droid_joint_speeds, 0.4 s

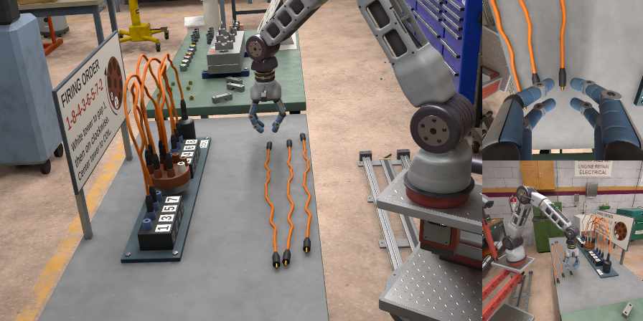R joints 92 27 105 -1 48 -33, 288 -535 75, -1 0 -100, 51 -86 0, 24, tips 19 -20 147, 18 20 146, -18 20 147, -18 -20 146. Torso joints 307. Base. Camera 1684 408 773, -72 -54 -43, -57 82 -8

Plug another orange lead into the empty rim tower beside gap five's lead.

[-0.06, 0.13, 0.14, -0.01, -0.26, 0.12, 0.81, 0.000, 0.000, 0.000, 0.000, 0.000, 0.000, 0.000, 0.000, 0.000, 0.000, 0.000, 0.000, 0.000, 0.000, 0.000, 0.000]
